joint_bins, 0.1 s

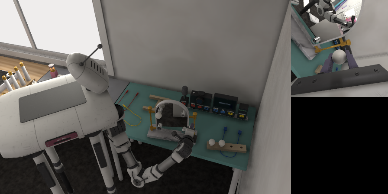R joints 80 26 -42 123 -88 89 -120, 670 -116 214, 63 73 -26, 27 11 96, 38. Torso joints 613. Base. Camera 87 -1036 1415, 24 72 -66, 92 -38 -8

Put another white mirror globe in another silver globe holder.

130 117 130 135 135 127 104 79 128 128 128 128
